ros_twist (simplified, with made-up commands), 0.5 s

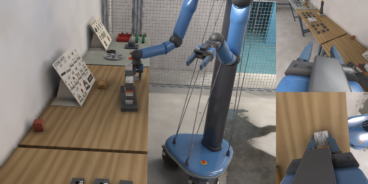R 456 -310 26, -21 -37 -90, -88 48 0, 44. L 511 391 366, 86 35 -37, 38 -93 0, 62. Base. Camera 1339 1346 796, -43 -79 -43, -88 46 3

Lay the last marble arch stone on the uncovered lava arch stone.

right_twist: {linear: {x: 0.003, y: 0.004, z: 0.056}, angular: {x: 0.01, y: -0.01, z: 0.00}}
right_gripper: {position: 0.030}
left_twist: {linear: {x: 0.000, y: 0.000, z: 0.000}, angular: {x: 0.00, y: 0.00, z: 0.00}}
left_gripper: {position: 0.062}
cmd_vel: {linear: {x: 0.000, y: 0.000}, angular: {z: 0.000}}
